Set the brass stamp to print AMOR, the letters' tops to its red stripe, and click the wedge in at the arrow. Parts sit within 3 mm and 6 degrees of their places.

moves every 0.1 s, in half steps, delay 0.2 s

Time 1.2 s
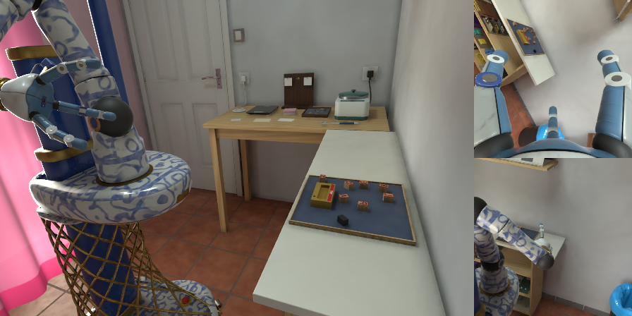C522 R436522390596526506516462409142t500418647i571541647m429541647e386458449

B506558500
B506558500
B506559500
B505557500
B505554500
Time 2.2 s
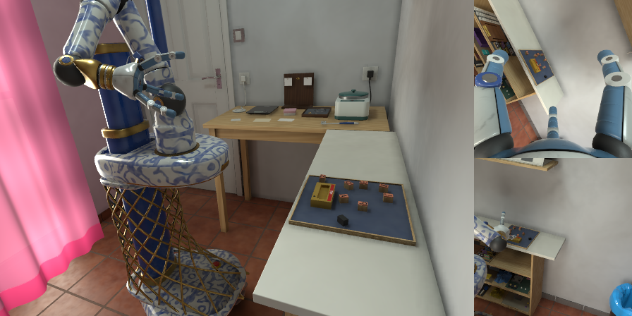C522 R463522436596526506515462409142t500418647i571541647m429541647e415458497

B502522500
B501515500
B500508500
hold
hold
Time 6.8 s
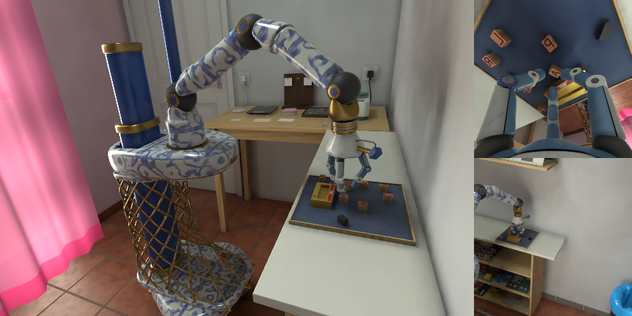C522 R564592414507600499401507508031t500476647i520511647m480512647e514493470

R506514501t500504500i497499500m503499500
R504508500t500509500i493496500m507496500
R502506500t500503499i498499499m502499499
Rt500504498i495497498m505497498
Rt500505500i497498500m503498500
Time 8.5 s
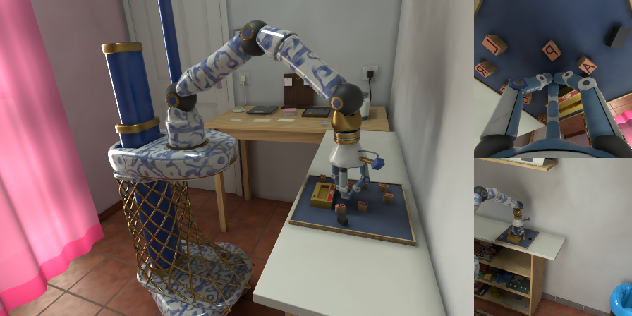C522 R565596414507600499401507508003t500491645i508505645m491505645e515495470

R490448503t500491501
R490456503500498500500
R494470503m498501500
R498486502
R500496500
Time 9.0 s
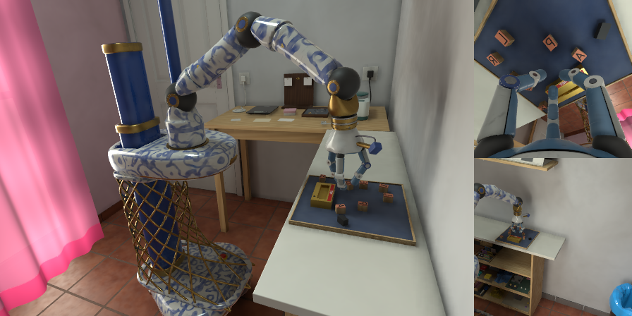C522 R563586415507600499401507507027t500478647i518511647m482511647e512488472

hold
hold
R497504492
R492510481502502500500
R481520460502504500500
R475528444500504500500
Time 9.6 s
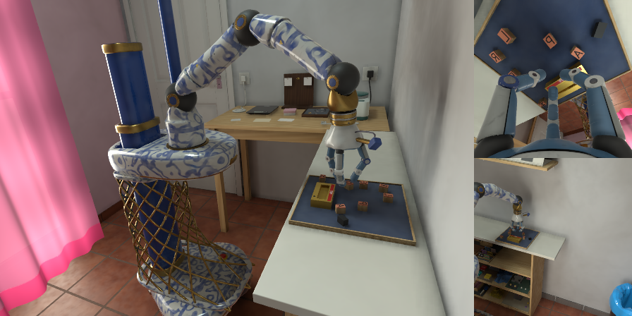C522 R563585414507600499400507507028t500478646i518511647m481511647e512489471

R476530446498504500500
R485526461
R496524480500502500500
R505524490
R508520499
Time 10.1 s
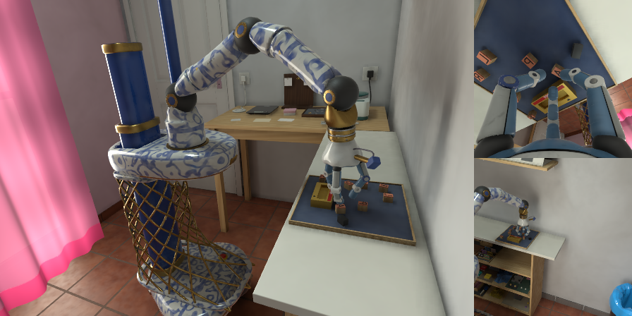C522 R558592402506600499401507510028t500478646i519511647m481511646e512495463

R506514501t500503500i497498500m502499500
R504508500t500508500i495497500m507496500
R502506500t500505500m504497500
Rt500505500i495497500m504497500
Rt500501500i498499499m502499499
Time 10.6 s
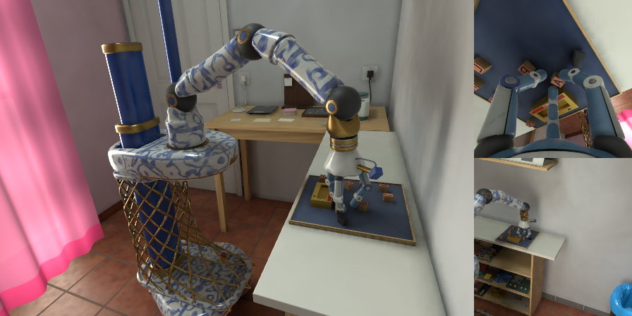C522 R559596402506600500401506511020t500483647i516509647m484509647e513498462

Rt500503499i495498498m505498498
Ri496498497
hold
hold
R498490500
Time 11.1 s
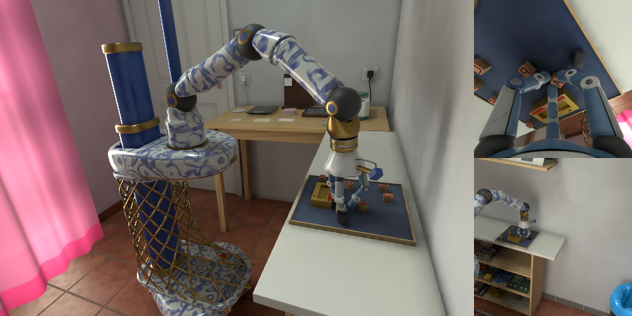C522 R559596402507600500401507511014t500487646i514507646m485507647e513498462

R498480500
R500462500
R498450504500502500500
R489460517500512500500
R477480532502524500500
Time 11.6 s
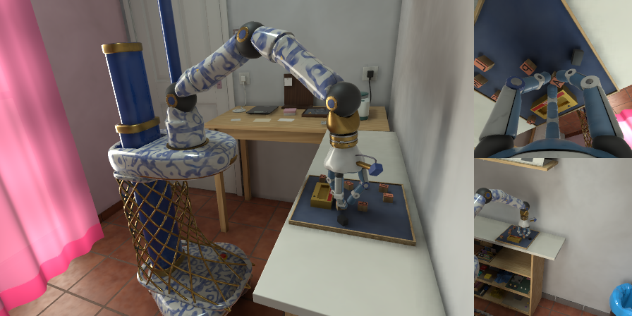C522 R559591402507600499401507511014t500487646i514506646m485507647e512494464

R468492545504534500500
R466498551504538500500
R473504540504530500500
R482506525502520500500
hold
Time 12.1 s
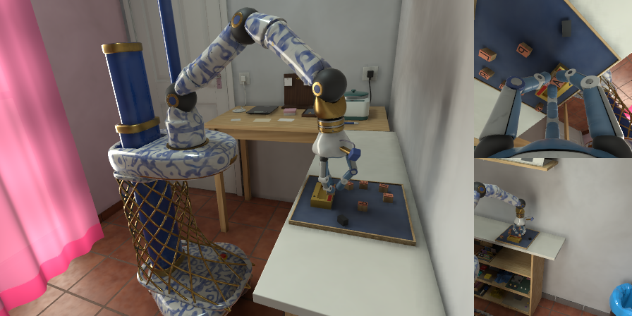C522 R553587412508600499407507535014t500487646i514506646m485507647e509485473

R498502504
hold
hold
hold
hold
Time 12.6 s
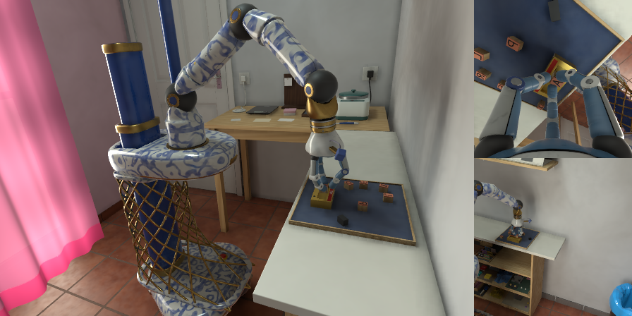C522 R551588414507600499409507540014t500487646i514506646m485507647e509484473

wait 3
R500500500504502500500
R500500502506504501500
R500502502508504501500
R500504504508504501500
R498510502
R498514500
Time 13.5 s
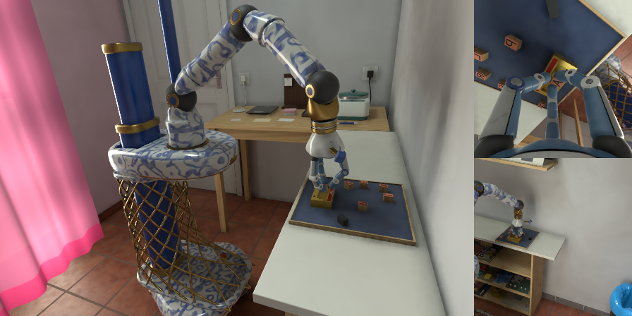C522 R551588414507600504410504543014t500487646i514506646m485507647e509485472

R500514500
R500512500
R500512500
R498512500
R500510500
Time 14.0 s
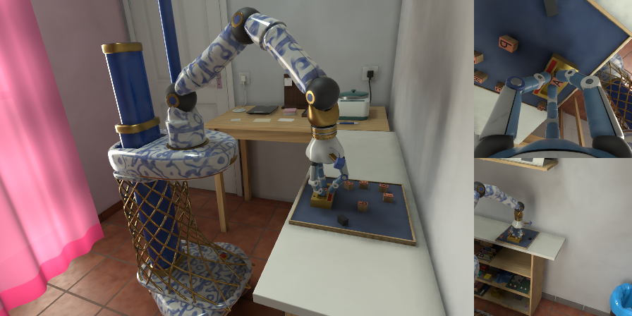C522 R551592414507600505410504544014t500487646i514506646m485507647e510487471

R500506500
hold
hold
hold
R500500500
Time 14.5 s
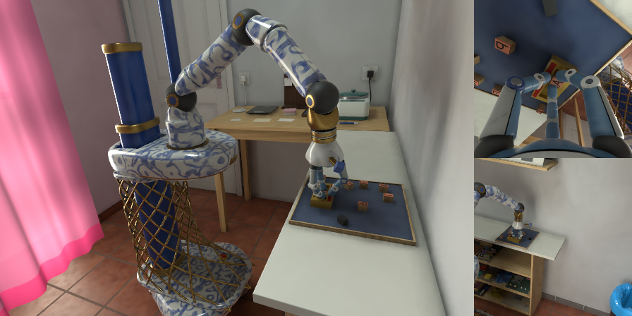C522 R551593414507600505410504544014t500487646i514506646m485507647e510488470

Rt500499500i497500499m503500498
Rt500495500i501502500m500502499
Rt500492501i504504501m496504500
Rt500492501i505505501m496504501
Rm496503501
hold
Ri503502501
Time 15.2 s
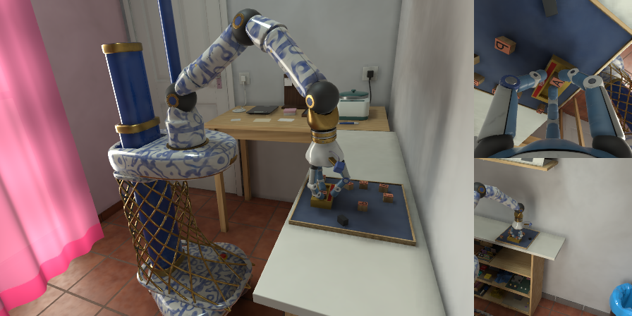C522 R551593414507600505410504544026t500478647i517510646m482511647e510488470

hold
Ri503502501
hold
Ri504503501
R500494500
R500484500
R500476500i502501501
R500472500i499499500
R510478503496502496500
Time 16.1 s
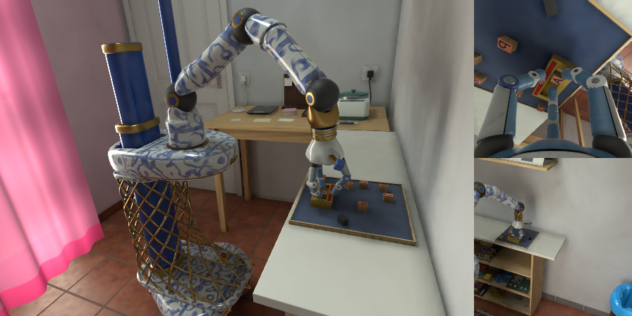C522 R551591414507600505410504544031t500478647i521513647m481511647e509486471

R525488508493504487500i498499499
R545496516486506477500
R565498519481508468500
R578496527475508462500
R584496527473510460500
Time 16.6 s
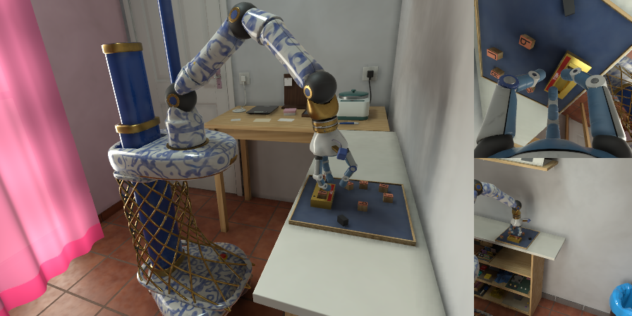C522 R560588417522597495414522546029t500478647i519512646m481511647e507482475

R582496527473512462500
R574498524475512464500
R566504524477510466500
R557510519478508472500
R551510514480508476500
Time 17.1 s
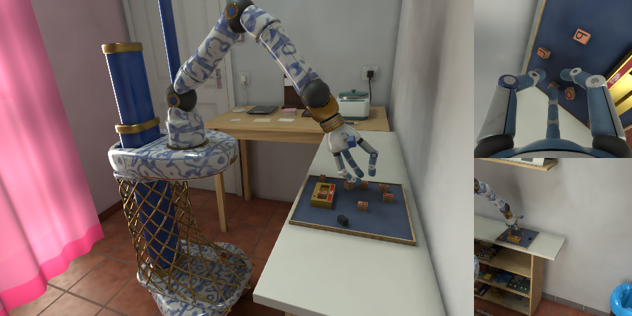C522 R581588423550582472430557544029t500478647i519512646m480511647e504479474

R545508512484506479500
R531510509489504483500
R516510505497502490500
R506506502
hold
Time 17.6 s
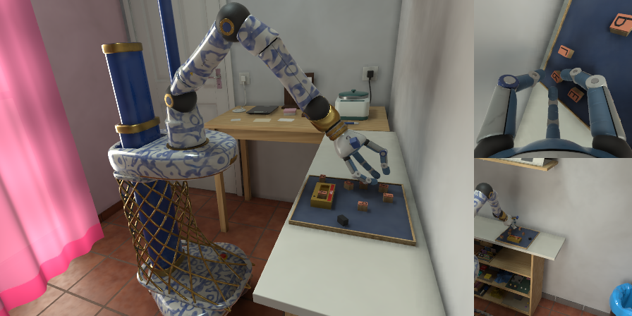C522 R591591425559570460442571539029t500478647i519512646m480511647e500485458

hold
R506506501
R510512499500498500500
R514518497
R515520493
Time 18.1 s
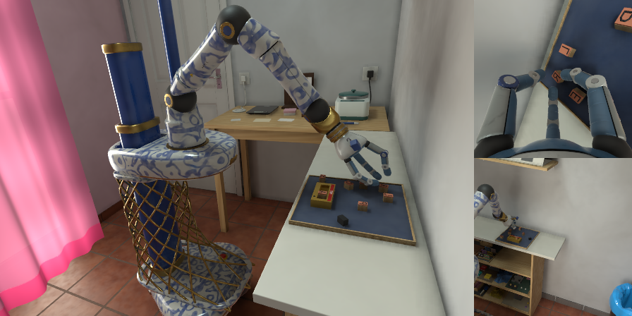C522 R592592425560570461442572539029t500478647i519512646m480511647e501487457

R513518493
R508514495t500503500i498499500m503498500
R504508496t500509500i493496500m505497500
Rt500505500i491495500
R500502500t500505500i496497500m505497500
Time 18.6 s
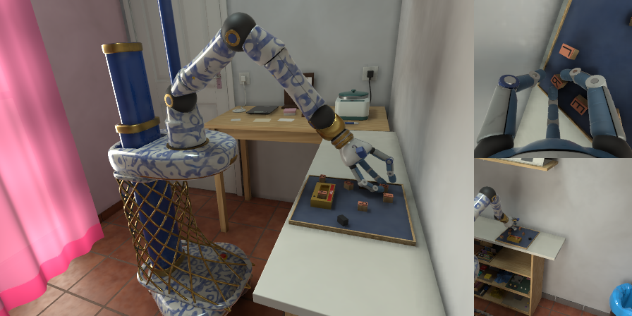C522 R595596424560570461442572538024t500481647i517511646m483510647e504491455

Rt500504500i498499500m503498500
Rt500504498i496498497m505497497
Rm505498497
Ri496498498
hold
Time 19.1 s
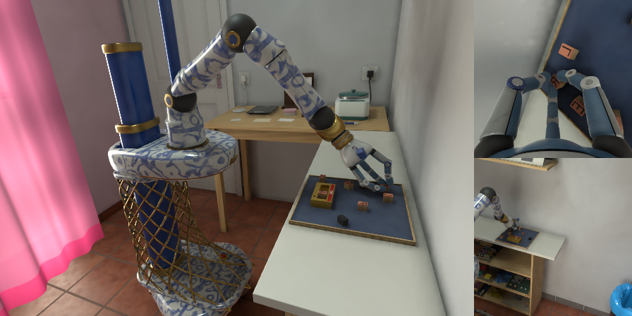C522 R595597424560570461442572539013t500488645i514507646m485507647e504492455

R500496500
R500490500
R498478500
R498460502
R494452501
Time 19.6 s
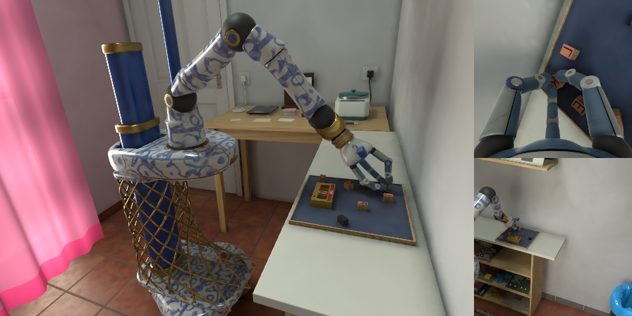C522 R595594424560570461442572538013t500488645i514506646m485507646e503490456

R478462504500496500500
R454480502500494500500
R421492503500492500500
R399498506500490498500
R383500506500488498500
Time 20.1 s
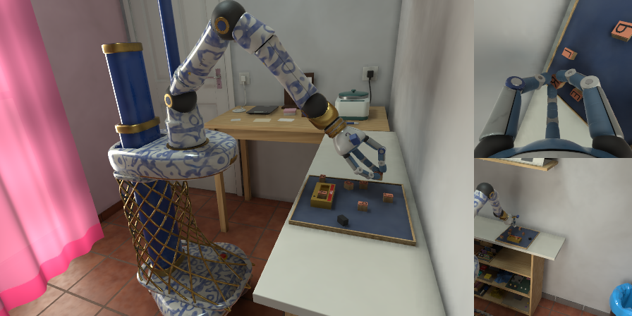C522 R586587425561569463441572536013t500488645i514506646m485507646e494482455

R383500506500486498500
R395500507500486500500
R413500505502490500500
R444502503502494500500e451492490
R472502502e476496496
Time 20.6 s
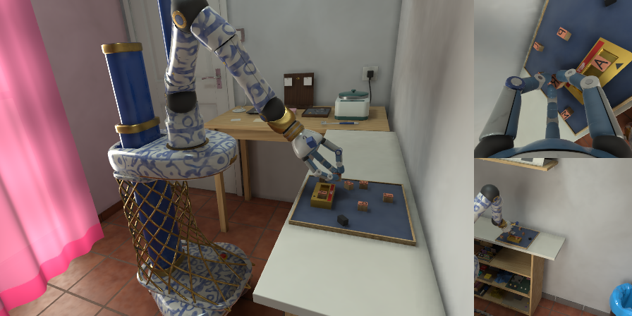C522 R558586427566569469438573530013t500488645i514506646m485507646e470477445

R490502499500498500500e492498497
hold
R500500500
hold
hold
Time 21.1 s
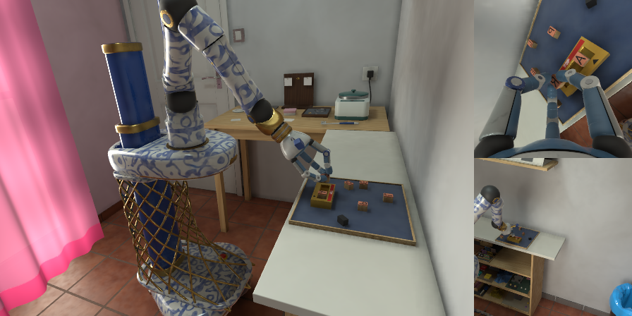C522 R554587427566569470438573529013t500488645i514506646m485507646e467476445

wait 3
R500500502
R502500504500502502500
R502502504500504504500
R502508504499504506500
R502516504
R500520502
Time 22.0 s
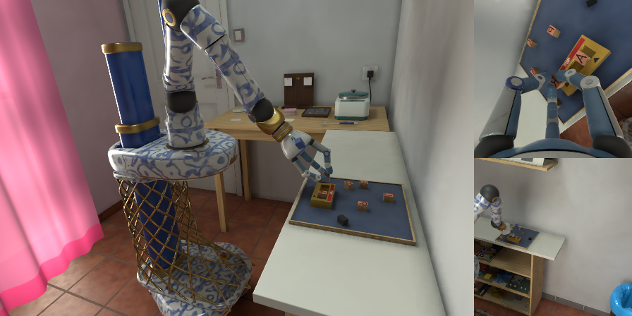C522 R555587428565570469437572530013t500488645i514506646m485507646e470475446

R500518500
R500514498
R500510500
R500510500
R500506500
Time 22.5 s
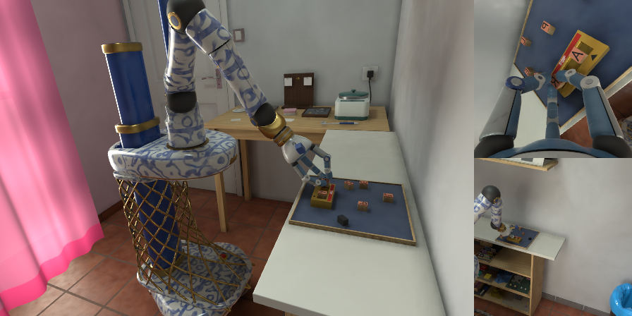C522 R555592428564571469436571530013t500488645i514506646m485507646e472478444

R500504500
hold
hold
R500500500
hold
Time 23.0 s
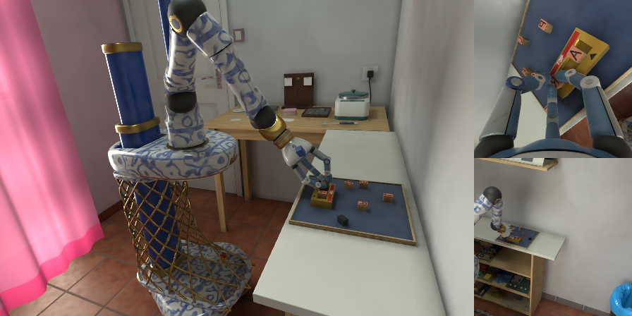C522 R555593429564571469436571530013t500488645i514506646m485507646e472479443

hold
hold
Rt500497501i499501499m502501499
Rt500492502i503503500m498503500
Rt500490501i505505500m496504500
Rt500493501m495504500
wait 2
Rt500499500m497502501
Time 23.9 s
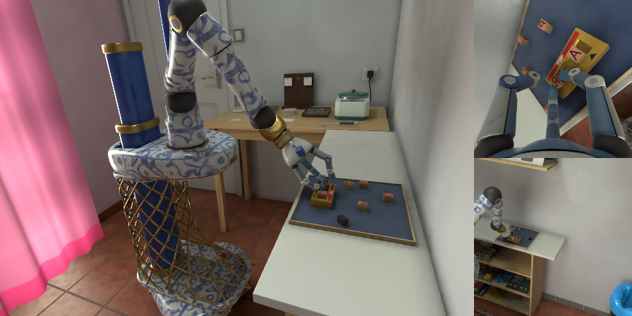C522 R555593428564570469436571530027t500478647i519511646m482510645e472479443

hold
Rm497503502
hold
R500498500
R500490500
R500480502m497503502
R500470500
R504470500500496500500t500497500i503501500m498501499
R512480501500484498500m499500499
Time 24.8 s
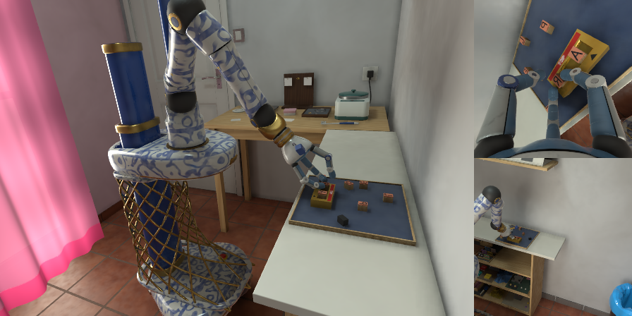C522 R555590429564571469436571530030t500478646i519511646m479513648e471476446

R520494502500472496500
R528500500499456494500
R538500503499442492500
R542498502499434490500
R542498500501434490500
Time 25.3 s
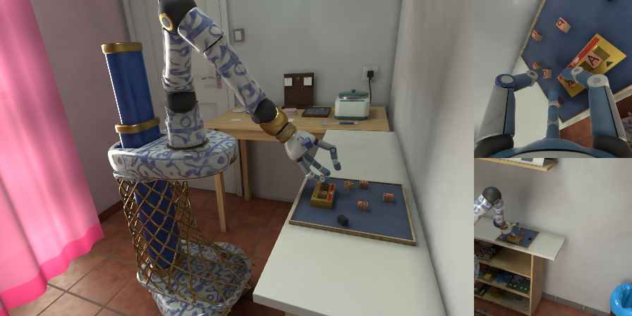C522 R560587430571569485433573514035t500475646i522512646m478513647e463483437

R538506497501440490500
R532514497503450490500
R520520498502466494500
R510520499502482496500
R506512502
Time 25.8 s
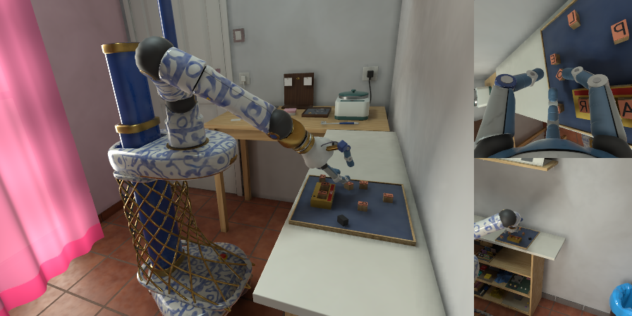C522 R570589431573564523439577481035t500475646i522512646m478513647e453509420

R502504502500498498500
R500500500
hold
R500500500
R504504502
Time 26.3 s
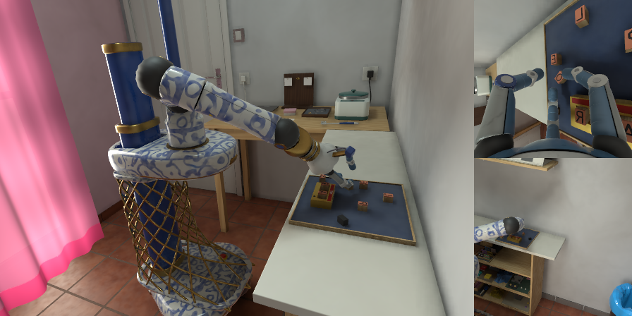C522 R571591431573563527441578478035t500475646i522512646m478513647e453513419

R506510504
R509518507
R513522507
R512518505
R508512503t500503500i497499500m503498500
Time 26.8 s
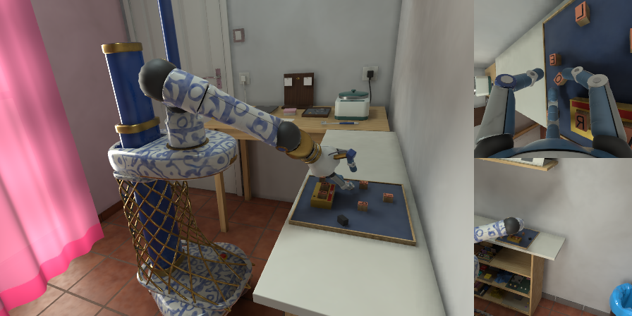C522 R573595432573563527441578478035t500475646i522512646m478513647e456515419

R504506502t500509500i493496500m508495500
R502506500t500503500i499500500m502499499
Rt500503499i495497499m505497498
Rt500502499i496498498m505498498
Rt500503499i495497498m505497498
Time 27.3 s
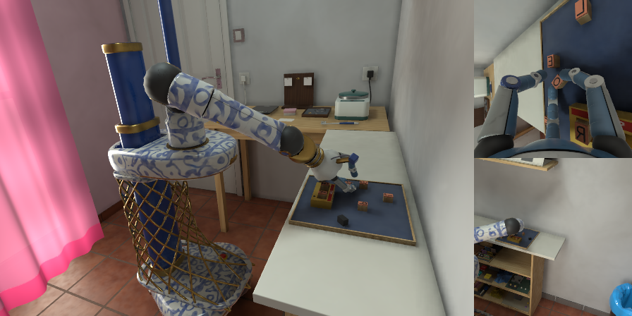C522 R574597433573563527441578478026t500480646i519511646m482510646e457517419

Rm505498499
hold
Rt500501500m504499499
R500496500
R500490500i495499499
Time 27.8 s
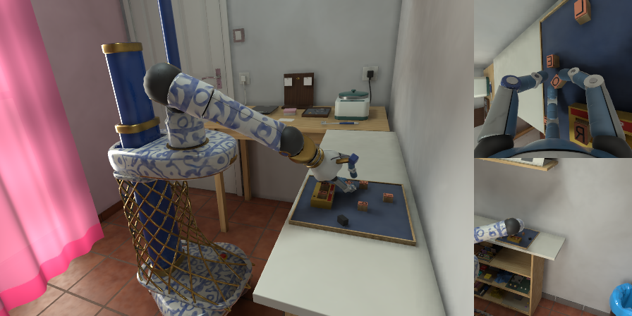C522 R574597433573563527441578478021t500483645i518508646m483508646e457516419

R500476500
R500458502500498500500
R498450500500496500500e488478505
R492462497500490500500
R483476491500480500500
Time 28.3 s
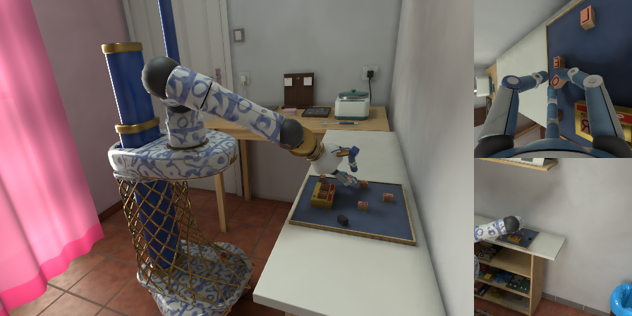C522 R574589433573563528441578477021t500483645i518508646m483508646e456512420

R471490484500468500500
R462496479502456500500
R456500476502448500500
R454500476502444500500
R452500478500444498500e527550494
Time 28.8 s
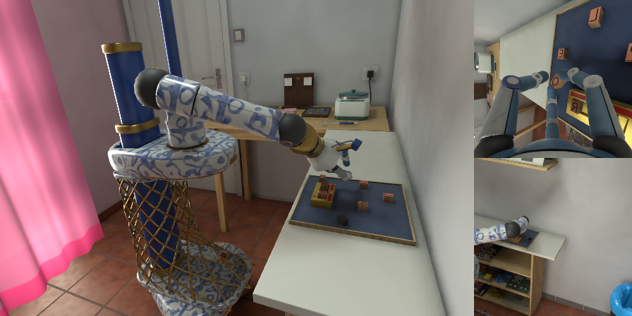C522 R564586429558563551452578458021t500483645i518508646m483508646e452521417

R456500478500448498500e536544497
R461502483502454500500
R471504488502464502500
R482506495500478502500
R494506498500488500500
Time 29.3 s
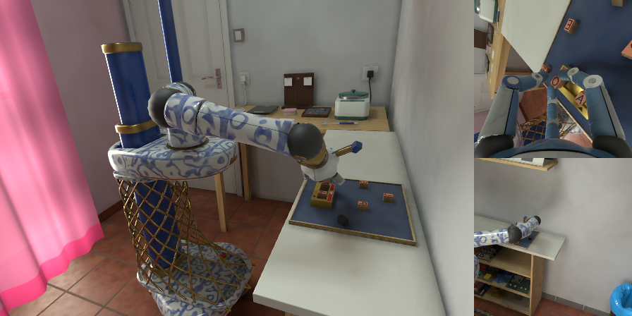C522 R554586425536562569471578445021t500483645i518508646m483508646e460531417

R498504500
R500502500
hold
hold
hold
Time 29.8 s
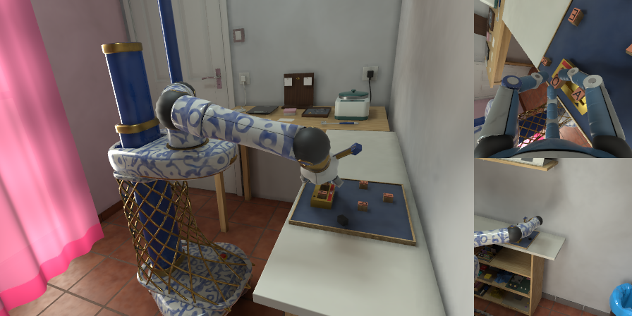C522 R553587424532562571474578444021t500483645i518508646m483508646e462532417

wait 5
R502504500498500500500
R502508500496500500500
R500516500
R498520498
R500518498
R502512500
